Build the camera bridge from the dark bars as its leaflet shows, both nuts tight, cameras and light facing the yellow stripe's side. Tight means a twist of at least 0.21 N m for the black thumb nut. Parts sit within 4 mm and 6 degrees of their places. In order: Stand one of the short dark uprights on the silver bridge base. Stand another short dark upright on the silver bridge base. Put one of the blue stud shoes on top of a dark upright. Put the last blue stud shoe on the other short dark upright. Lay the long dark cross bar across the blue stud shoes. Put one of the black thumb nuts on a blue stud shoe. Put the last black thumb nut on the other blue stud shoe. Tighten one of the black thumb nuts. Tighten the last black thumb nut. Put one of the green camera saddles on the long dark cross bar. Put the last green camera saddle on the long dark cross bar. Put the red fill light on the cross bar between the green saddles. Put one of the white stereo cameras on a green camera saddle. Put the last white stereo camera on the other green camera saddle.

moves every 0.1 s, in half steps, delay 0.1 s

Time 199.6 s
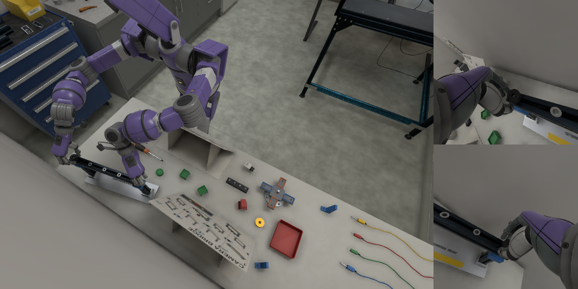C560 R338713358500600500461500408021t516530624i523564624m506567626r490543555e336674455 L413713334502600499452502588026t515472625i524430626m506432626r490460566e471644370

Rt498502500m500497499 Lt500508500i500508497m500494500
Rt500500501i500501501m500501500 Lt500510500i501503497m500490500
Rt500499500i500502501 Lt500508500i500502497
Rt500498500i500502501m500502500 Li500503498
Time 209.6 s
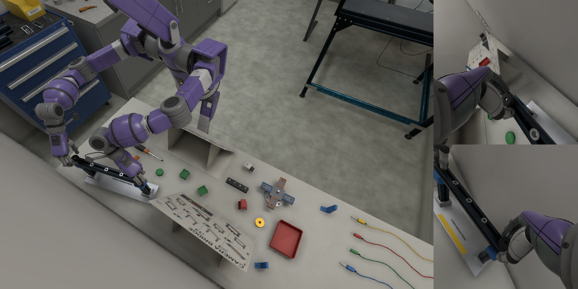C560 R337713359500600501534501406040t515520624i524574625m507574625r490540566e336673454 L410712334499600501406499533039t515480624i523426625m506426625r490460566e455651374

R499500496500424500500t500505500i500495500m500495500 L498500500500426498500t500495500i500504500m500505500
R500500498500442500500t500505500i500495500m500495500 L500502500500444498500i500504500m500505500
R500498500500468500500t500505500i500495500m500495500 L502500500500470500500t500496500i500504500m500505500
R500498502500494500500t500501500i500499500m500499500 L500500500500496500500t500497500i500504500m500500499
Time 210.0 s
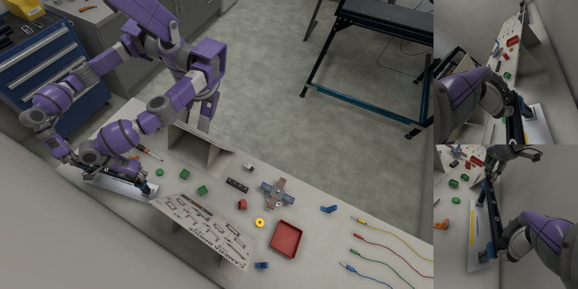C560 R337713358501600500564500424028t515525624i524568625m507569625r490540566e344670443 L410713334500600501400500499029t515475624i523431625m506431626r490460566e442657380

R500498500500522502500t501511497i499494498m500494498r500500499 L500500498498524500500t500497500i500504500
R500500500500548502500t501520494i499491497m499490496r500500497 L500500500498548500500i500501500m500503499e552470470
R500500502500572500500t501517495i499492498m499491497 L500498502500572500500t502486496i499507498m500510498r500500498
R500500502500588500500t502519495i499491498m499491497r500500497 L500500502500586500500t503474491i499512496m499515495r500500497
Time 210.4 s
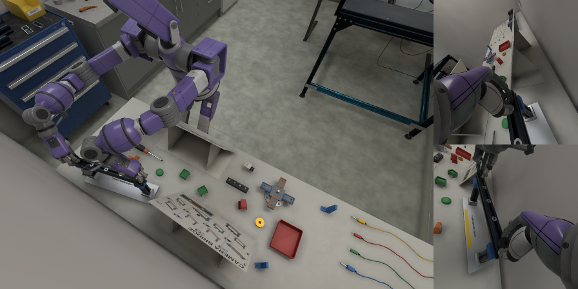C560 R337713359500600501528501404023t515529624i524566625m506567625r490540563e338673451 L410713334500600500409500540024t516472624i523433625m506434625r490460565e452652375

R502500501498592500500t503520493i499490497m500490496r500500497e473496540 L502500501500592500500t502473490i499513496e577464472
R502500500498592499500i499489497m500489496 L502500501500592500500t501475491i499513496m500513495r500500497
R502500500500594498500t503518495i498490498r500501497 L500500502502592500500t500478493i498512497r500500497
R502500500500596500500t502516496i498491498m500490497r500501497 L500498500502594500500t500480494i498510497m500512496e585478486
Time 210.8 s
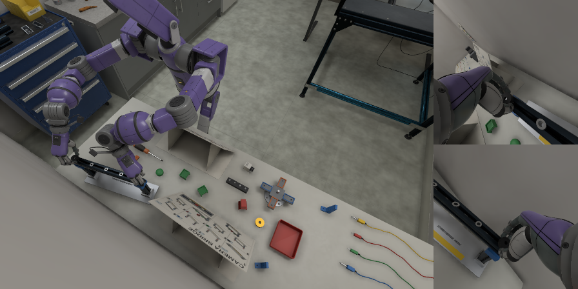C560 R337713359500600501460501408022t515529624i524566625m506566625r490541560e335672456 L410713335501600500456501590022t516472624i524434625m506434625r490459561e469646370

R501500498500596500500t502515496i498492498m500491497 L502500500500594502500t499483495i499508498m500510497r500500497
R500500498500590500500t502513496i499494498m500494498r500501498 L502500501500588502500t499486496i499506498m500508497
R500500500500576500500t502510498i499496499m500495499r500501498 L500500502500574500500t498490497i499504499m500506498r500499497e567498497
R502500500500556500500t502507498i499497499m500496499 L500500500500554500500t498492498i499503499m500505498
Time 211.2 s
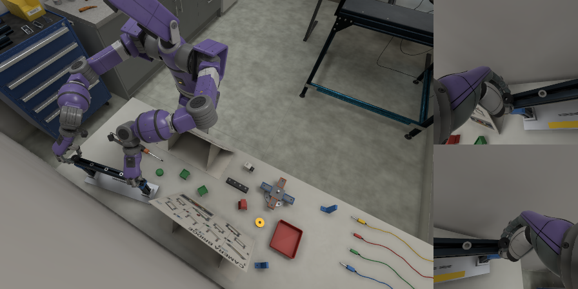C560 R337713358500600499415500447024t515528624i524566625m506567625r490542557e341672447 L411713335501600499515501599024t516473624i523434625m507434625r490459558e486644368

R500500500502530500500t502506499m500496499r500501499 L500500500500528502500t498493498
Lt499490498i500505499m500506498r500499499
Lt499487497i500506499m499507498
Rt501508498 Lt500485496m499508497r500499499
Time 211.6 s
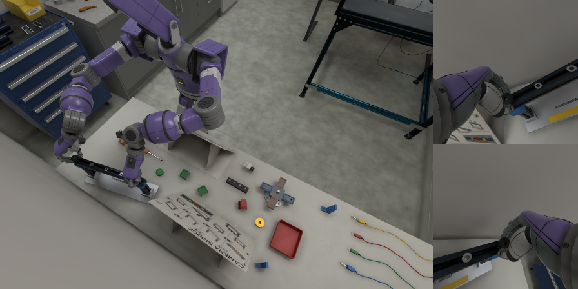C560 R337713358500600500411500454024t515527624i523566625m506567625r490543556e343672444 L411713335500600499523501597024t515473624i524434625m506434625r490458556e489644368

R500500500500496500500t501506499i500497500m500497499 L500500500502494500500t500490497i499504499m500506498
R500500500500476500500t500502500i500499500m500499500e484496517 L500500500502476500500t500497499i499501499m501502499
R500502502500454500500t500499500i500501500m500501500 L500500500500454500500t500501500i500499500m501500500r500501501e457494501
R499502502500432500500t500498500m500502500 L498500500500430500500t501502500i500498500m500499500
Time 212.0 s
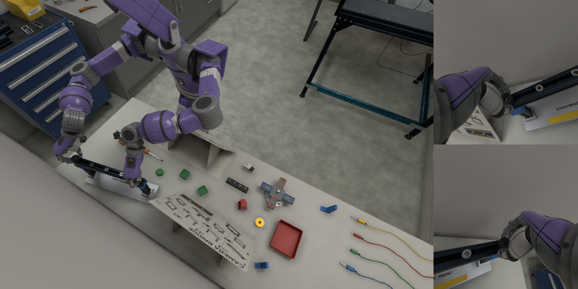C560 R337713358500600500421500439026t516526625i524567625m506567626r490543556e340672447 L411713335500600500504500600025t514474624i524434625m507433625r490458556e485644368

R498502500500414500500t499498500i500502500m500502500 L498500499500414500500t501502500i500497500m500498500
R498502500500406500500t499497500i500503500m500503500 L498502499500406498500t501502500i500497500m500498500e412512510
R498500500500408498500t500494500i500507500m500507500r500499502 L498500500500408498500t500505500i500494500m500494500r500500502
R498500500500406498500t500495500r500499505 L498500500500406498500r500501505
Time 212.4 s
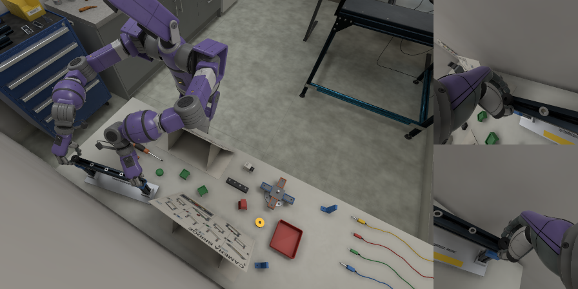C560 R337713358500600501475501403034t515523625i524571625m506571626r490542556e335672456 L410713335500600500441500581032t515477624i524429625m507429625r490458557e467646370

R498498500500406498500i500503500m500503500r500499505 L500500498500406500500r500501506
R498498499500406498500r500499506 L500500498500408500500r500501506e420528527
R498500499500410498500t500505500i500497500m500496500r500499506 L500500500500410498500t500496500i500503500m499504500r500500505
R500500498498426500500t500506500i500491500m500491500 L500500500500428498500t500490500i500508500m499510500r500500503
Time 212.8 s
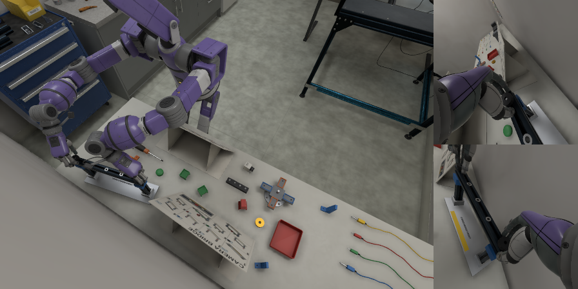C560 R337713358500600501542501409038t515521625i524574625m506574626r490541564e338672450 L410713334500600500403500525037t515479624i524427625m507427625r490460565e450653376

R500498500498444500500i500489500m500489500 L500500500500446500500t500499500i500500501m500501500
R500500502500470500500t500505500i500495500m500494500 L501500498500472500500t501489498i499505499m500505498r500500499
R500500500500494500500t500504500i500500499m500496500 L500500500500494500500t503474491i498513496m500513495r500500497
R498500500500516502500t500510498i499495499m500496498r500500499 L500500500498516500500t505461483i498522493m499520492
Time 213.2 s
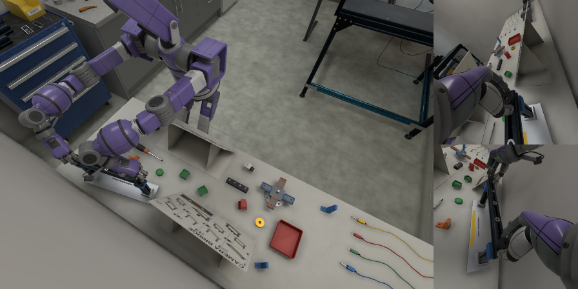C560 R337713358501600500564499423026t515525625i524567625m506565626r490540566e343670443 L410713334500600501400500500023t515471623i523431625m506433624r490460565e442657380

R500502502500530502500t502524491i498486496m500488494r500500497 L500498500498532500500t504463483i498521493m499519492r500500497
R500500502500546500500t503525491i498485496m499487494e466508546 L502498500500548500500t504463482r500500497
R500500502500558500500t503523492i498488496m499489495r500500497 L502500500500558500500i497521493e551470474
R500500502500564500500i498488496m499489495r500500497 L500498500500562500500i497520493r500500497
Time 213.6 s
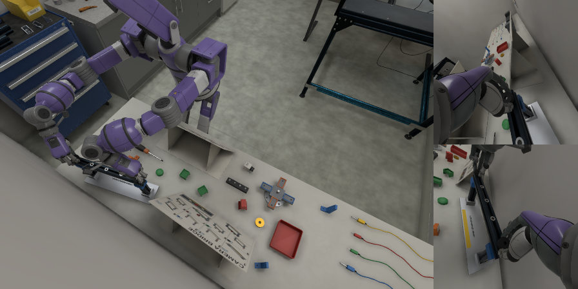C560 R337713359500600500531501405022t514528624i523565625m506564625r490541563e337671452 L410713334500600500407500538021t516469623i525433625m506434624r490459561e452652375

R502500500500564498500t504525492i498486496m500488495 L500498500500564500500t503466484m500517493
R502500500500562498500t504527490i499486495m500487494r500500497 L502500500500562500500t502467485i496519494r500499497
R502500500500564500500i498485495 L502500500500562500500t502469486i496518494m500516493
R502500500500564500500t504526491i498486496m499488495r500501497 L500500500500562500500t502470488i497517495m500515494r500499498e553476488
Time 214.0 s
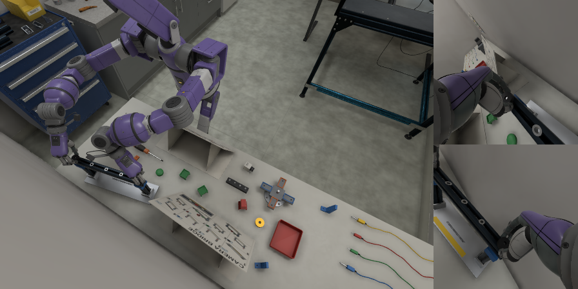C560 R337713358500600500490500401022t514528624i524565625m506564625r490541560e334671457 L410713334500600500431500572021t516469623i524432625m506434624r490459558e464648371

R502498500500562500500t504525491i498487496r500501497 L500500502500562500500t502472488i498517495m500514494r500499498
R502500500500562500500t504524492 L502500501500562500500t501472489i498516495
R502500500500562500500t504523492i498488496m500489495r500501498 L502498500502560500500t501473489m499514495r500499499
R502500500500564500500t504522493m500490496 L500500500502562500500
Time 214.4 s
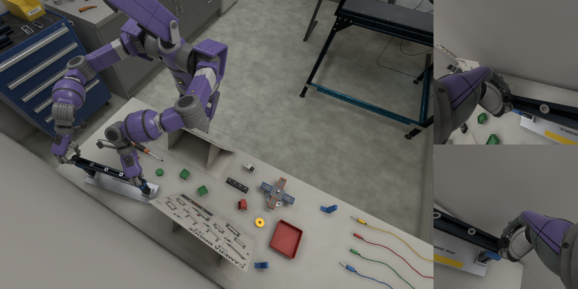C560 R337713358500600500446500416022t514528624i524565625m505564625r490542556e336671454 L411713335501600500471500596021t516470623i524432625m506434625r490458556e475645369

R502500500500564500500t504521493r500501499e523494461 L500500500500562502500e557492496
R502498500502562500500m500490496 L502498500500562502500
R502498500502564500500r500501500 L502500500500562502500
R501500498502564501500 L500500500500562502500
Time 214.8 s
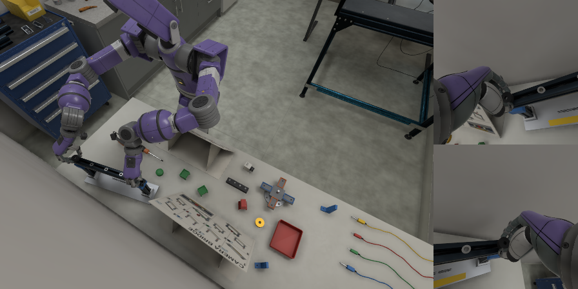C560 R337713358500600499411500455022t515528624i523565625m506564625r490543556e342671445 L411713335500600500523500597021t517470623i524432625m505434625r490457556e488644368

R503500497502562501500 L500500500500562500500e550500504
R504498499502562500500 L500500500500562500500t499474490m501512495
R502498500500562500500t504522492i499487496 L500500500500562500500t497474490
R503498497500562500500 L500500500500564502500
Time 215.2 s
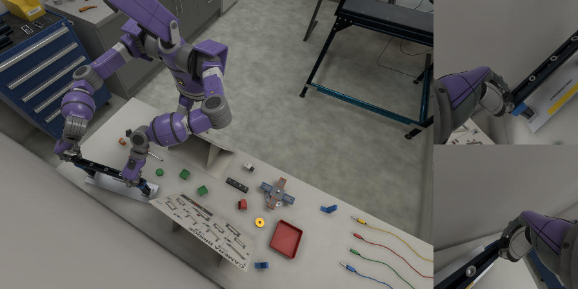C560 R337713358500600499400500494022t515528624i523565625m506564625r490543556e351670435 L411713334501600500559500581021t519470623i524432625m505435625r490457556e497645369

R503498497502562500500 L500500500500562502500i498515495
R504498499502550500500 L498500500500550500500t494474490e511504501
R504498499500538500500t504524492m500488495 L498500500500540500500
R502500500500520498500i498486496 L497500503500522500500t490474490m501509496
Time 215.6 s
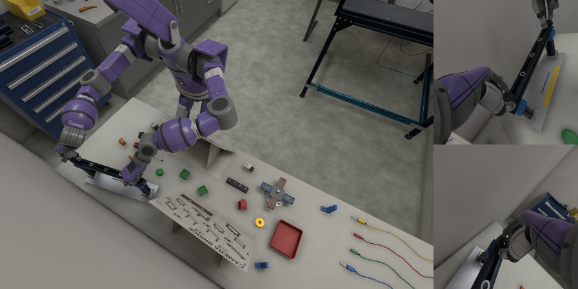C560 R337713358499600500405500531022t515528624i524565625m506564625r490543556e364668426 L411713334500600500585500553020t522470624i523432625m505437624r490457556e501647369

hold
Lt488474489
hold
Rt503516495i498491497m500492497 L499500502t492481493i499511497m501506497
Rt501505499i499497499m500498499 Lt497495498i500503499m500502499
Rt500499500i500501500m500501500 Lt500501500i500499500m500499500
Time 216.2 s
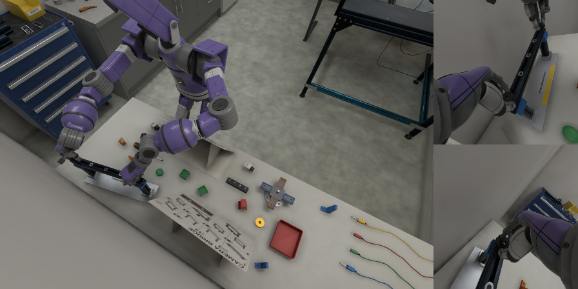C560 R337713358500600499406500534023t515527624i524566625m507565625r490543556e365667425 L411713334500600500586500551021t523470624i523432625m505436624r490457556e501647369

Rt500499500i500501500m500501500 Lt500501500i500499500
Rt500498500i500501500m500501500 Lt499501500i500498500m500497500
Rt500498500i500502500m500502500 Lt499501500i500497500m500498500
Rt500494500i500506500m500507500r500499502 Lt498507500i500494500m500494500r500501502
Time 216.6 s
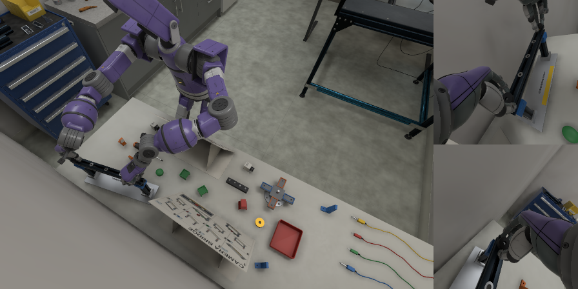C560 R337713358500600500406500534028t514525624i524568625m507567626r490543556e365667425 L411713334500600500586500550027t522473624i523430625m505433624r490457556e501647369

Rt501494500i500507500m500509499r500498506 Lt495508500m501492500r500501505
Ri500504500m500506500r500497507 Lt495506500i500498500r500502507
Rm500502500r500498506 Lt495503500r500502506
R500500500500496500500i499500500r500499504 L500500500500496500500m501500501r500501505
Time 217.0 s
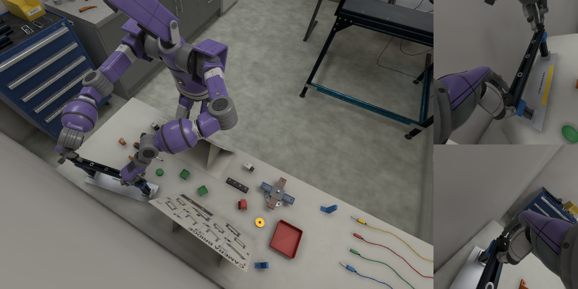C560 R337713358500600500406500534040t515519624i524574626m507575625r490540563e365667425 L411713334500600500586500551040t517480624i523426625m506425625r490460563e501647369

R500500500500478500500m500499500r500500503 L500500500500478500500
R500500502500456500500e440510538 L500500502502456500500r500500502
R499500502500434500500 L499500502500434500500
R499500502500416500500 L499500502500416500500e458482496
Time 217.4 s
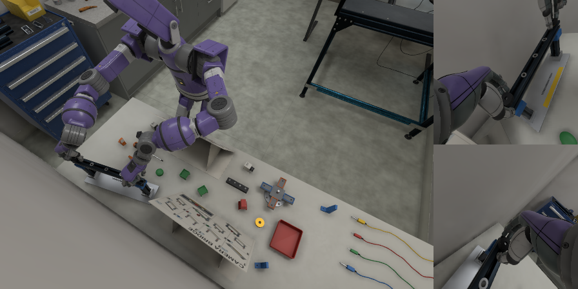C560 R337713358500600500400500496040t515519624i523574626m507574625r490540566e354669432 L411713335500600501561500579040t516481624i523426625m507426625r490460566e499645369

R499500502500410500500 L498498499498410500500
R499500502500414500500t500502501i500496500m500497500 L498498499498414499500t499498501i500502501m500504500
R500500502500428498500t500508501i500491500m500491500e454498553 L498500500500428498500t499492501i500508501m500509500
R500500500500448498500t500511500i500490500m500489500 L498500500500448498500t499489500i500511500m500506500
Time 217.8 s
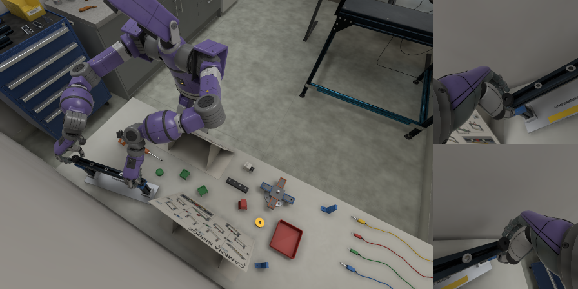C560 R337713358500600500416500445034t515521625i523570626m507571625r490540566e341670446 L410713335500600500512500599034t515478625i523428626m507430626r490460566e486643368

R500498500500472498500t500507499i500496499m500497499 L500500500500472500500t500495500i500507500m500506500
R500500500500494498500t501519494i499491497m499492496r500500498 L500502500500494500500i500502499m500502499
R500500500500514500500t503532487i498485494m499486493r500500497 L502500500500512500500t502485496i499508498m499509497r500500499
R500498498500528500500t504537483i497480493m499482492 L502500500500526500500t504471489i498514495m499514494r500500497e521494501
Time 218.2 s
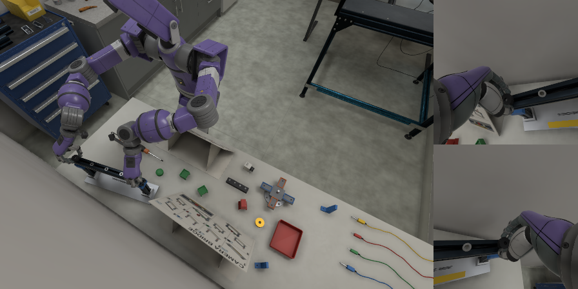C560 R337713358500600500419500441022t515529624i524566625m506566624r490540563e340670448 L410713335500600500506500600023t515473624i524435625m506434625r490460565e484644368

R500498498500540500500t504536483m499482492r500500497 L502500500500540500500t504465486i498517494m499517493
R500498500500550500500t505537482i497478492m499480491r500500497 L500500502500552500500t503468487m500516493r500500497
R502498500500554500500t505536483m500480492 L502500501500556500500t500470488i498518494m500516493r500500497
R501498498500554500500t505534485i497480493m501482493r500501497 L500500500500554500500t497471489i497517494m500513494
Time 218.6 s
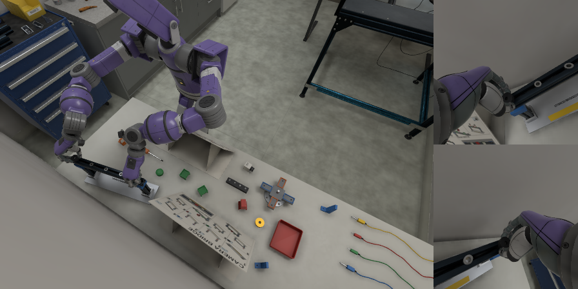C560 R337713358501600500405501470021t514530624i524565625m504565624r490540560e346671441 L411713334500600500538500593021t522471624i524435625m506436625r490460562e493644369

R500498498500554502500t505531487i497482494m501484494 L500500500500554500500t493474490i498515495m500511495r500500497e534500504
R500498500500554502500t505528489i497484495m501485494r500501497 L500500502502556500500t491477492i498514496m500509497
R502498500500556500500t505525491i498486496m501487495 L500500502502558500500t488479492i499513496m500507497r500499497
R500498498500552500500t504522492i498487496m500488495r500501498 L502500500500552500500t486481493
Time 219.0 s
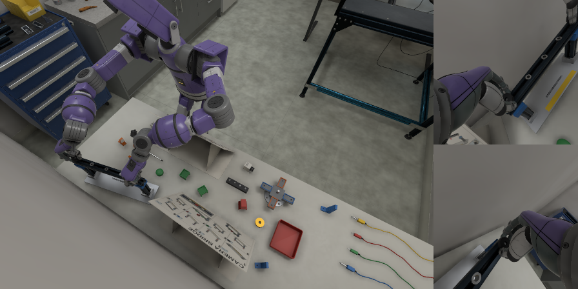C560 R337713358501600500401501515022t514529624i524565625m507566625r490542557e356670431 L411713335501600500575500567018t525469623i524436625m505436625r490459558e499645369

R500500498500544500500t504520493i498489496m499490496 L502500500500544502500t484483494i498510497r500499498
R500500500500532502500t504519494i498490497m499491496r500501499 L502498500500534502500t484485495i499509497m502508497r500499499
R500498500500516502500t505519494 L502498500500520500500r500499499
Rt505522493i498490497m500490496 Lt486486495i499507498m501510496r500498499
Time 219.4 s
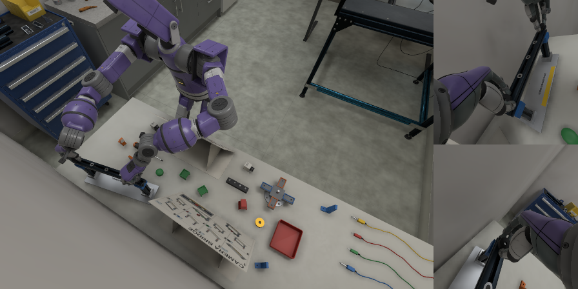C560 R337713358500600500406500534022t514528624i524564625m506565624r490543556e365667425 L410713335500600500586500551017t522468624i524439624m506434625r490458556e501647369

Rt505524492i498488496 Li499504499
Rt505526491m500489496
Rt504519494i498491497m500492497 Lt488487495
Rt501506499i499497499m500498499
Rt500499500i500501500m500501500
Rt500499500i500502500m500501500
Rt500499500i500502500m500502500
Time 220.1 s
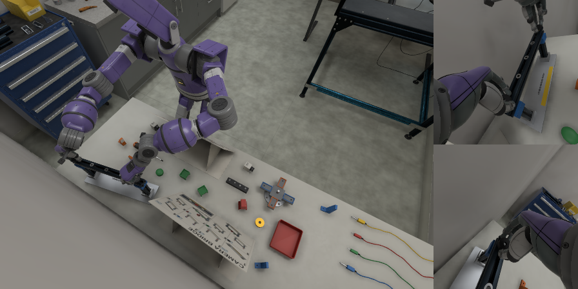C560 R337713358500600500406500534027t514525624i524566625m506566625r490543556e365667425 L410713335499600500587501550017t521468623i524439625m506434625r490457556e501647369

Rt500499500i500502500m500503500
Rt500495499i500506500m500507500r500499502
Rt501493499i500507500r500499505
Rt501495500r500497506
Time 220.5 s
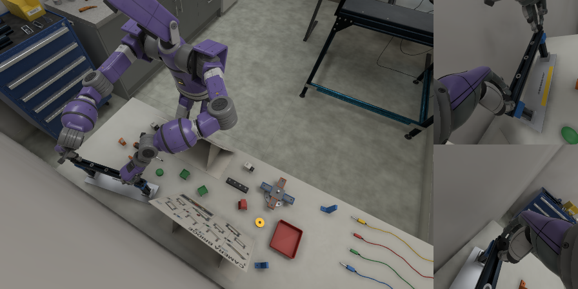C560 R337713358500600500406500534039t514519623i524573625m506573625r490542559e365667425 L410713335499600500587501550017t521468623i524439624m506434625r490457556e501647369

Rt501498501m500502501r500498506
R502500500500494500500t500501501r500499505
R502500500500478500500i499500500e466502521
R500500502500456500500t500501500
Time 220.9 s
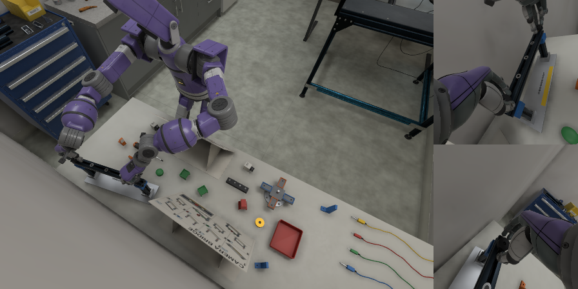C560 R337713358500600500404500527040t515519625i524574625m506574625r490540565e362668427 L410713335499600500587501550017t521468623i524439624m506434625r490457556e501647369

R500500502500434500500r500500501 Lt487487495m500512495
R500500500500418500500
R500500500500410500500
R500502502500416498500t500503500i500498500m500496500e440502565
